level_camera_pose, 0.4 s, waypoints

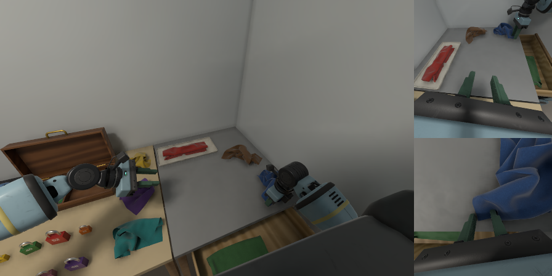R 278 623 369, -8 99 11, 84 0 55, 33. L -192 457 363, 72 55 43, 34 26 -90, 36. Base. Head -17 37. Camera 1457, 0 60 80, 100 0 0
R570656342492599511584500555033 L452614341572555543534526410036 B500500500 E500500

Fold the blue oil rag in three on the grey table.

R570656342493599511584500555028
